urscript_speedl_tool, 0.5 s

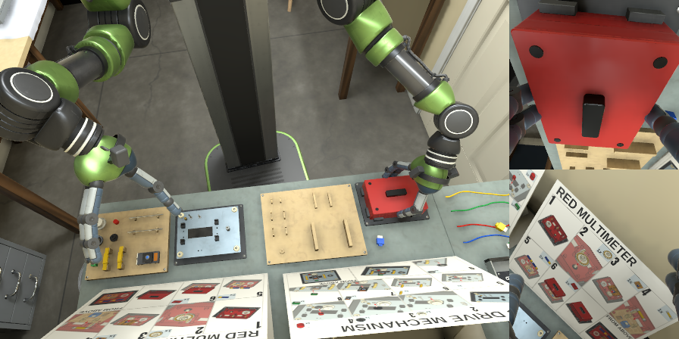R -235 488 167, 30 60 -74, -60 -48 -64, 126, tips 0 -75 146, 12 74 147, -12 74 147. L 286 806 345, -37 93 -2, 7 1 -100, 89, tips 0 52 145, 12 -54 146, -12 -54 146. Base. Camera 845, -8 88 47, 100 10 0

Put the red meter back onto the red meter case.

speedl(in_tool([0.000, 0.000, 0.001, 0.00, 0.00, 0.00]), a=5) # right
rq_move(0) # right
set_thumb([0.000, 0.000, 0.000]) # right
set_index([0.000, 0.000, 0.000]) # right
set_middle([0.000, 0.000, 0.000]) # right
speedl(in_tool([-0.007, 0.000, -0.020, 0.00, 0.00, 0.00]), a=5) # left
rq_move(105) # left
set_thumb([0.000, 0.005, 0.003]) # left
set_index([0.000, -0.005, 0.001]) # left
set_middle([0.000, -0.006, 0.001]) # left
set_base([0.000, 0.000, 0.000])
